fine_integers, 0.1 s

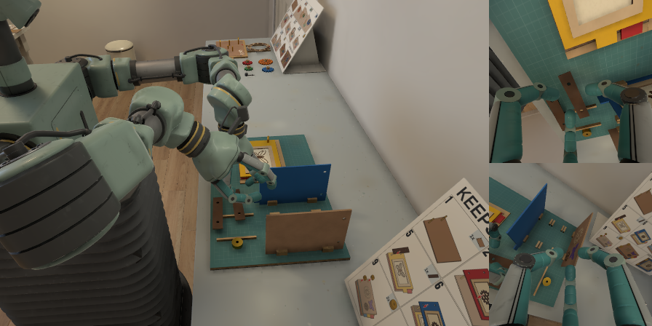R 497 -172 181, 72 0 -70, 0 -100 0, 27, tips 0 -21 146, 19 11 147, -18 10 146. L 449 -20 48, 1 -6 -100, 98 19 0, 41, tips 0 33 138, 22 -13 132, -23 -13 132. Base. Camera 442 -667 626, 4 79 -62, 100 -7 -2
49737,-17172,18148,28929,0,12219,2701,0,-2143,14649,1897,1100,14687,-1845,1033,14649,44948,-2046,4781,19647,23888,-616,4082,0,3303,13782,2243,-1325,13186,-2255,-1325,13196,0,0,0

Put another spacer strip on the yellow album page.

49737,-17185,18128,28927,3,12213,2720,0,-2145,14654,1894,1093,14691,-1850,1037,14640,44465,-3272,4611,20755,22848,-708,4124,0,3003,13252,2410,-1448,13277,-2408,-1438,13267,7,-11,-2
